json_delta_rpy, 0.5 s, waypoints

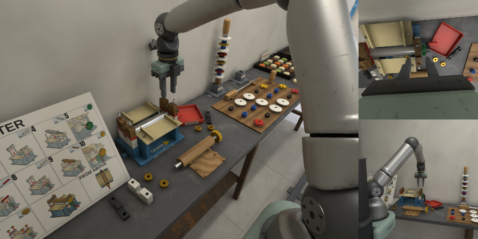R 597 -145 188, 0 0 -100, 1 -100 0, 36. Base. Camera 111 284 569, 55 -56 -62, -70 -72 2

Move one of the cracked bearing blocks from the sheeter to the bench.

{"arm": {"position": {"x": 2.2, "y": -0.4, "z": -58.7}, "rotation": {"roll": -0.1, "pitch": 0.0, "yaw": -0.7}, "grip": 0.32}, "base": {"forward": 0.0, "left": 0.1, "turn_left": 0.0}}
